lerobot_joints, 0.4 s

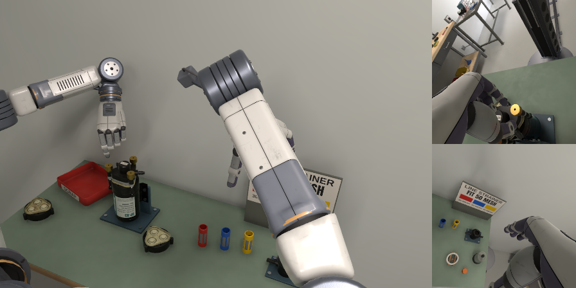R joints 105 53 -69 113 -101 98 -123, 514 -216 474, 0 0 -100, 100 0 0, 96, tips 15 -12 123, 21 106 124, 4 106 125, -13 107 122, -28 104 102. L joints 74 44 -61 63 108 -112 -104, 554 315 249, 0 0 -100, 62 78 0, 15, tips 15 -25 125, 15 -68 125, 7 -43 74, -10 -40 66, -21 -39 60. Torso joints 761. Camera 13 -544 875, 66 55 -52, 67 -74 6
{"right_j1.pos": 104.9, "right_j2.pos": 53.1, "right_j3.pos": -69.3, "right_j4.pos": 113.1, "right_j5.pos": -101.1, "right_j6.pos": 97.5, "right_j7.pos": -123.3, "right_grip.pos": 100, "right_thumb_x.pos": 14.9, "right_thumb_y.pos": -12.0, "right_thumb_z.pos": 123.1, "right_index_x.pos": 21.1, "right_index_y.pos": 105.6, "right_index_z.pos": 124.2, "right_middle_x.pos": 3.9, "right_middle_y.pos": 106.3, "right_middle_z.pos": 125.3, "right_ring_x.pos": -12.5, "right_ring_y.pos": 106.7, "right_ring_z.pos": 121.6, "right_little_x.pos": -28.1, "right_little_y.pos": 104.4, "right_little_z.pos": 102.2, "left_j1.pos": 73.5, "left_j2.pos": 43.9, "left_j3.pos": -61.0, "left_j4.pos": 63.0, "left_j5.pos": 107.7, "left_j6.pos": -111.9, "left_j7.pos": -103.8, "left_grip.pos": 16, "left_thumb_x.pos": 14.9, "left_thumb_y.pos": -25.3, "left_thumb_z.pos": 124.6, "left_index_x.pos": 15.2, "left_index_y.pos": -68.1, "left_index_z.pos": 125.4, "left_middle_x.pos": 6.5, "left_middle_y.pos": -43.3, "left_middle_z.pos": 74.4, "left_ring_x.pos": -9.8, "left_ring_y.pos": -40.3, "left_ring_z.pos": 66.4, "left_little_x.pos": -21.3, "left_little_y.pos": -39.3, "left_little_z.pos": 60.1, "t1.pos": 760.5}

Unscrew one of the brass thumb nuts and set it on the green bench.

{"right_j1.pos": 105.0, "right_j2.pos": 53.1, "right_j3.pos": -69.3, "right_j4.pos": 113.0, "right_j5.pos": -101.0, "right_j6.pos": 97.6, "right_j7.pos": -123.3, "right_grip.pos": 100, "right_thumb_x.pos": 14.9, "right_thumb_y.pos": -12.0, "right_thumb_z.pos": 123.1, "right_index_x.pos": 21.1, "right_index_y.pos": 105.6, "right_index_z.pos": 124.2, "right_middle_x.pos": 3.9, "right_middle_y.pos": 106.3, "right_middle_z.pos": 125.3, "right_ring_x.pos": -12.6, "right_ring_y.pos": 106.7, "right_ring_z.pos": 121.6, "right_little_x.pos": -28.1, "right_little_y.pos": 104.3, "right_little_z.pos": 102.2, "left_j1.pos": 88.4, "left_j2.pos": 38.7, "left_j3.pos": -91.8, "left_j4.pos": 61.8, "left_j5.pos": 114.1, "left_j6.pos": -115.6, "left_j7.pos": -137.9, "left_grip.pos": 16, "left_thumb_x.pos": 14.7, "left_thumb_y.pos": -25.0, "left_thumb_z.pos": 124.6, "left_index_x.pos": 14.9, "left_index_y.pos": -68.5, "left_index_z.pos": 125.4, "left_middle_x.pos": 6.4, "left_middle_y.pos": -43.3, "left_middle_z.pos": 73.7, "left_ring_x.pos": -9.9, "left_ring_y.pos": -39.8, "left_ring_z.pos": 65.6, "left_little_x.pos": -21.1, "left_little_y.pos": -39.3, "left_little_z.pos": 60.3, "t1.pos": 759.6}
